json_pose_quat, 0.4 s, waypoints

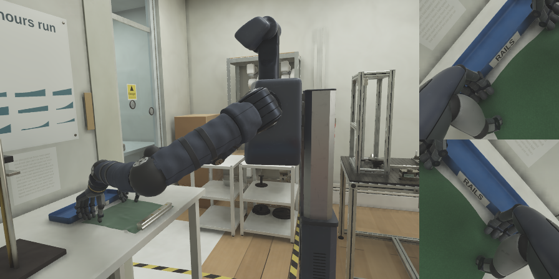R 635 -13 15, 2 0 -100, 99 14 2, 38, tips 15 20 124, 21 73 126, 4 73 126, -13 74 122, -28 76 109. L 662 172 15, 3 -1 -100, -91 41 -3, 38, tips 15 -21 124, 21 -73 125, 4 -73 126, -13 -74 122, -28 -75 109. Base. Camera 1 976 421, 26 -95 -14, -97 -26 -4
{"right": {"position": [0.635, -0.013, 0.015], "rotation": [0.007, 0.657, 0.754, 0.009], "gripper": 0.038, "thumb": [0.015, 0.020, 0.124], "index": [0.021, 0.073, 0.126], "middle": [0.004, 0.073, 0.126], "ring": [-0.013, 0.074, 0.122], "little": [-0.028, 0.076, 0.109]}, "left": {"position": [0.662, 0.172, 0.015], "rotation": [0.008, -0.543, 0.840, -0.012], "gripper": 0.038, "thumb": [0.015, -0.021, 0.124], "index": [0.021, -0.073, 0.125], "middle": [0.004, -0.073, 0.126], "ring": [-0.013, -0.074, 0.122], "little": [-0.028, -0.075, 0.109]}, "base": [0.000, 0.000, 0.000]}

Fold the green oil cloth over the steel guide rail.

{"right": {"position": [0.635, -0.013, 0.009], "rotation": [0.007, 0.657, 0.754, 0.008], "middle": [0.004, 0.073, 0.125]}, "left": {"position": [0.662, 0.173, 0.009], "rotation": [0.008, -0.543, 0.839, -0.011], "thumb": [0.015, -0.020, 0.125], "index": [0.021, -0.074, 0.125], "ring": [-0.013, -0.073, 0.122], "little": [-0.027, -0.075, 0.109]}}
